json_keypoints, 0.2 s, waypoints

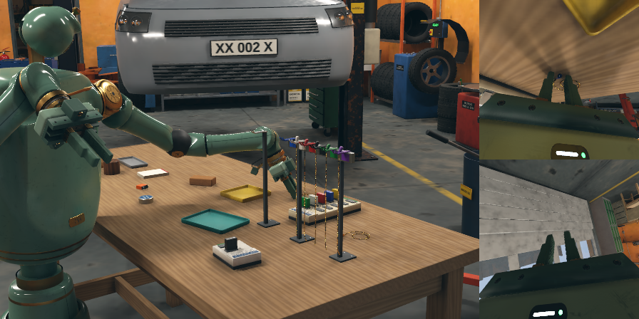R 513 -334 356, 80 -16 -57, 21 98 1, 20. L 521 649 16, 48 9 -88, -15 99 3, 21. Base. Camera 1199 -1177 595, -42 88 -23, 90 43 -2
{"right": {"points": [416.5, -314.2, 424.8, 508.9, -353.8, 356.1, 517.3, -314.2, 356.5]}, "left": {"points": [463.8, 637.8, 120.7, 517.8, 669.1, 16.2, 523.8, 628.7, 15.2]}, "base": [0.0, 0.0, 0.000]}

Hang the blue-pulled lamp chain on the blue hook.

{"right": {"points": [416.6, -314.5, 424.8, 509.0, -353.9, 356.1, 517.4, -314.3, 356.5]}, "left": {"points": [462.8, 636.6, 120.3, 518.3, 657.2, 15.4, 521.1, 637.4, 14.9]}, "base": [0.0, -0.1, 0.000]}
